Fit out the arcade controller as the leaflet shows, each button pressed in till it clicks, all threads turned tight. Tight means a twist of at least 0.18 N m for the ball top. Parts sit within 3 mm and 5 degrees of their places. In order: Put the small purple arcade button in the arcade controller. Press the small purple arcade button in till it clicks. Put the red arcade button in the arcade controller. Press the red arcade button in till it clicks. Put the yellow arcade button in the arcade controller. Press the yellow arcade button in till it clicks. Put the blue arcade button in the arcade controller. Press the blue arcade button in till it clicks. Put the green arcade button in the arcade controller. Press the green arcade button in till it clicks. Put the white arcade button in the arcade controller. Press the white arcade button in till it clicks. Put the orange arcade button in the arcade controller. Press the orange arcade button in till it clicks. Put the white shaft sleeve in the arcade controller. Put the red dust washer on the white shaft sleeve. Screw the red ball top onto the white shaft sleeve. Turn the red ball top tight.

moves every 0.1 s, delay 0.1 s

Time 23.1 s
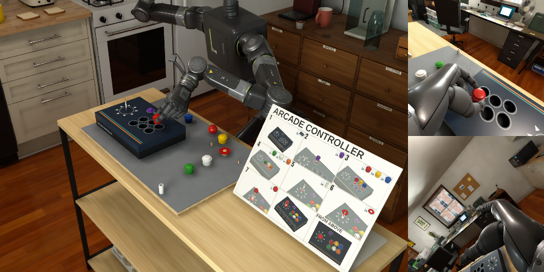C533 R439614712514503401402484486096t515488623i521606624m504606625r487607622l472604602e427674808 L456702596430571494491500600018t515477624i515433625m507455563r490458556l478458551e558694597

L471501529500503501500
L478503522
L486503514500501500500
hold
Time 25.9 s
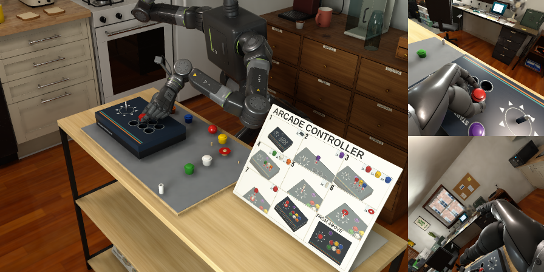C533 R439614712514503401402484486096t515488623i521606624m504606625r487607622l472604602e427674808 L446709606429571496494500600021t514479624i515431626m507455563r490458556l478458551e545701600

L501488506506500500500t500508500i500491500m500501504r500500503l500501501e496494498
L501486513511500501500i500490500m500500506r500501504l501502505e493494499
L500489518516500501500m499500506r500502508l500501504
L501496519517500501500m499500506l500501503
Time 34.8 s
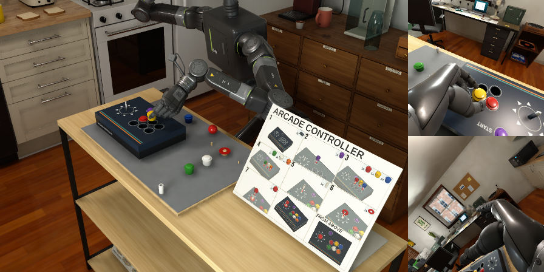C533 R439614712514503401402484486096t515488623i521606624m504606625r487607622l472604602e427674808 L455704600430571510515500599018t516477624i515433626m506455563r490457556l478458551e564696599

L502515501
L501513501
L500509501
hold
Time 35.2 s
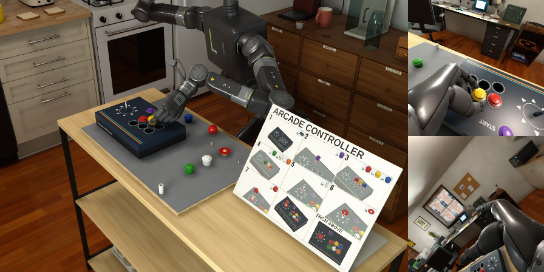C533 R439614712514503401402484486096t515488623i521606624m504606625r487607622l472604602e427674808 L455710600430571510515500599018t516477624i515433626m506455563r490457556l478458551e566697599

hold
hold
L501498500t500495499i501505499
Lt499500500i500501500
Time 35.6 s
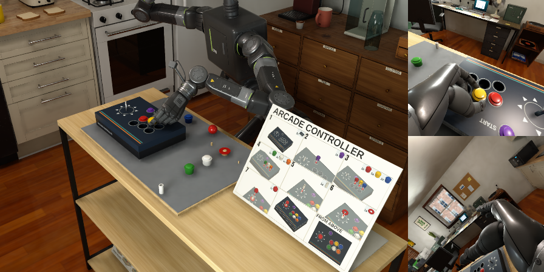C533 R439614712514503401402484486096t515488623i521606624m504606625r487607622l472604602e427674808 L455710600430571510515500599018t516477624i515433626m506455563r490457556l478458551e566697599

L501497500t500501500i500499500
L500496501t500501500i500498500
L500494501t500502500i500498500
L500492502502500500500t500503500i500497500
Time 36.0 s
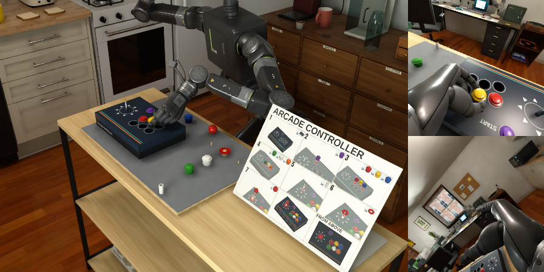C533 R439614712514503401402484486096t515488623i521606624m504606625r487607622l472604602e427674808 L455709600430571510515500599021t515479625i515431626m506455563r490457556l478458551e566697599

L502488506507500499500t500508500i500491500m500501504r500502504l501501503
L503486512512500498500t500508500i500490500m500502507l500501503
L503489518515500498500t500505500i500492499m500502507r500502507l501502506
L503496520516500498500i500497499m500500506r500500504l500501503
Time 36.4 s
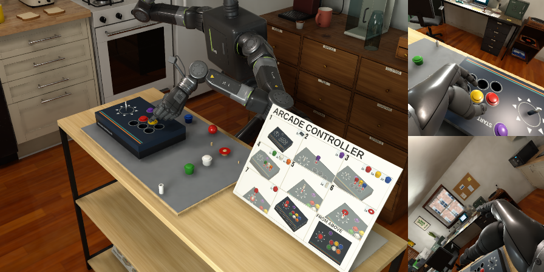C533 R439614712514503401402484486096t515488623i521606624m504606625r487607622l472604602e427674808 L456705603431570518514488598032t515486625i515421626m506457568r490459559l478459553e563696599

L502505514511500498500m500499504r500500504
L502510505m500499503l500500502
L501513501r500500502
L501515501m500500501r500500502
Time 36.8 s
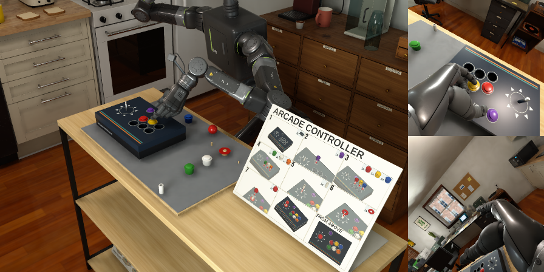C533 R439614712514503401402484486096t515488623i521606624m504606625r487607622l472604602e427674808 L457706608432568526514477596033t515487625i517421625m506456573r490459564l478460557e564697599

L500514502l500500502
Li497497501r500501501
Li495496501l501500501
Li495495501
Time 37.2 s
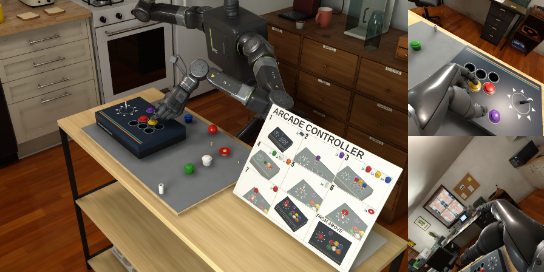C533 R439614712514503401402484486096t515488623i521606624m504606625r487607622l472604602e427674808 L457707607431568525514479597032t515487625i518423625m506457574r490460566l478460559e565697599

Li494494501
L499508502i494494500
L499502502i495493500
L504498504503502497500i494493500
L514496507501504499500i494494500e518485499
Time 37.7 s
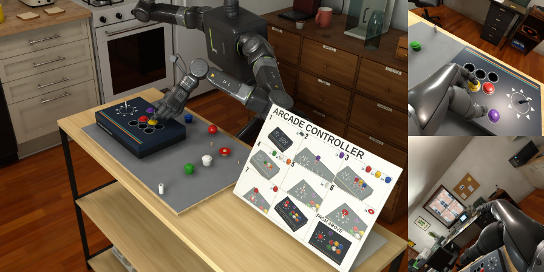C533 R439614712514503401402484486096t515488623i521606624m504606625r487607622l472604602e427674808 L457706608432568526514478596034t515487625i516420626m506457574r490460566l479460559e564697599

L526496511499509500500
L535499514496515502500i497499499
L538500515494519503500i501503499
L536501516493522503500i502504500
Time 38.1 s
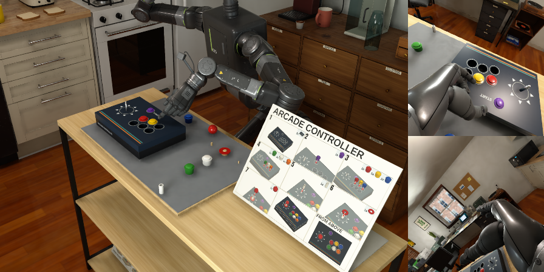C533 R439614712514503401402484486096t515488623i521606624m504606625r487607622l472604602e427674808 L467706613435568534529481594036t515487625i512415626m506457574r490460566l479460559e584680601

L533502517494523503500i502503500e545412529
L532503516494523504500i502502500e533419534
L536506517493523504500e521427537
L538508517493523504500e506430537
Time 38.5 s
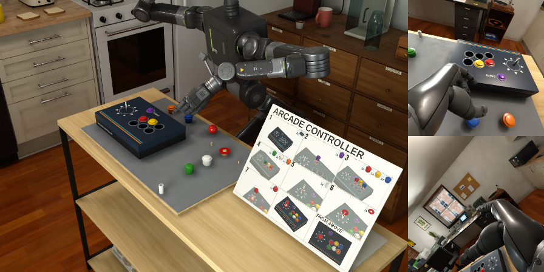C533 R439614712514503401402484486096t515488623i521606624m504606625r487607622l472604602e427674808 L482707620445569546558492581034t515487625i515420625m506457574r490460566l479460559e599648614

L529512514495518503500e497455523
L515515509497511503500
L505512505499506501500
L502506502
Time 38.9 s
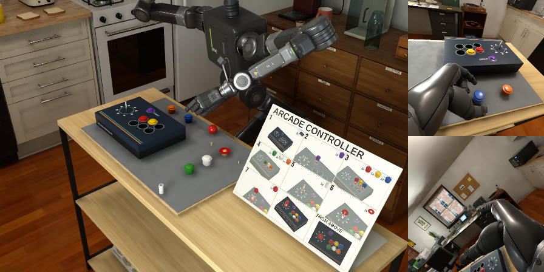C533 R439613712514503401402484486096t515488623i521606624m504606625r487607622l472604602e427674808 L492712625452570553574500567034t515487625i515420625m506457574r490460566l479460559e598637619

hold
hold
hold
hold
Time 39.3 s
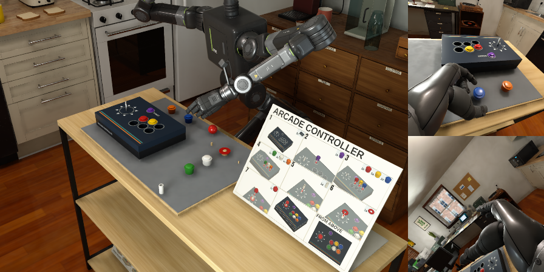C533 R439613712514503401402484486096t515488623i521606624m504606625r487607622l472604602e427674808 L492713625453571553575499566034t515487625i515420625m506457574r490460566l479460559e597636619

hold
L499500499
hold
L499500500
hold
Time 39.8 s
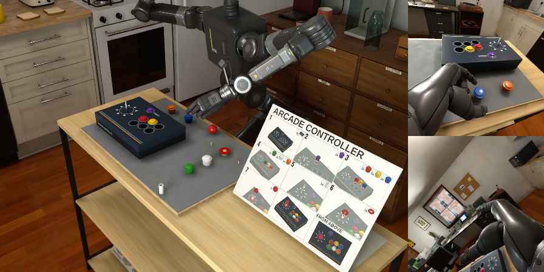C533 R439613712514503401402484486096t515488623i521606624m504606625r487607622l472604602e427674808 L492713625453571553575499566034t515487625i515420625m506457574r490460566l479460559e597636619

hold
L491510499t500498500i500502500e514545485
L483520499499499501500t500496500i500505500e514571476
L483520500t500496500e503559479
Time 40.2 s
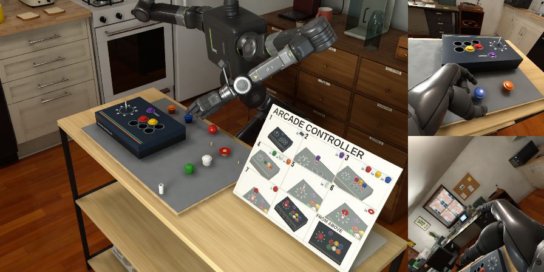C533 R439614713514503401402484486096t515488623i521606624m504606625r487607622l472604602e427674808 L490716625453570553575499567032t515486625i515421625m506457574r490460566l479460559e600651614

L489514498499500500500t500496500i500505500e496531488
L494507500t500496500i500505500e497513494
Lt500496500i500505500
Lt500496500i500505500
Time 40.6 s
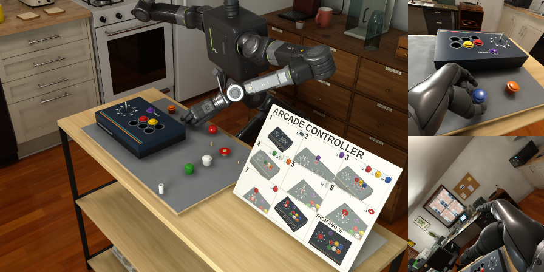C533 R439614712514503401402484486096t515488623i521606624m504606625r487607622l472604602e427674808 L486722624453571553575500566024t515481625i515427625m506457574r490460566l479460559e599659610

Lt500496500i500505500
Lt500495500i500505500
Lt500495500i500505500
Lt500497499i500504499
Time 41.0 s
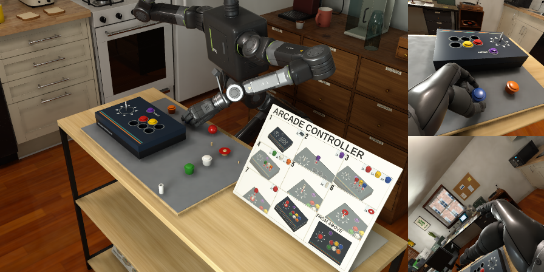C533 R439613712514503401402484486096t515488623i521606624m504606625r487607622l472604602e427674808 L486722624453571553575500566019t515477625i515431626m506457574r490460566l479460559e599659610

Lt500493498i501508498m500500498r500500498l500500498
L500497500t500491498i501509498m500500497r500500497
L499488499500499500500t500490498i501509498m500500497l500500497
L497477497500497500500m500500497r500500497
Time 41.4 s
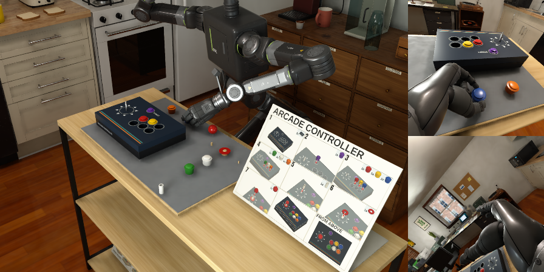C533 R439614712514503401402484486096t515488623i521606624m504606625r487607622l472604602e427674808 L486721624453571553575500567018t515477624i515433625m506456572r490460564l479460557e599658611

L492468491500492500500t501490498m500500497r500500497l501499498
L485465482500488500500m500500497l501499498
L478468472500485500500m500500497r500500497l500499498
L473475465500483500500
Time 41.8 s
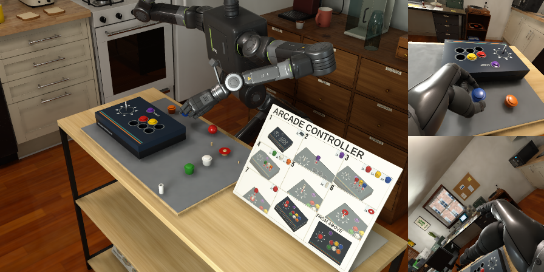C533 R439613712514503401402484486096t515488623i521606624m504606625r487607622l472604602e427674808 L481708618447571546566500575017t515477624i515433625m507456568r491460561l479459555e599659610

L469481461500482500500m500500497r500499497l500500498
L468485460500481501500
L470490462500483501500m500500497l500499498
L474496467500487500500m500499498r499499499
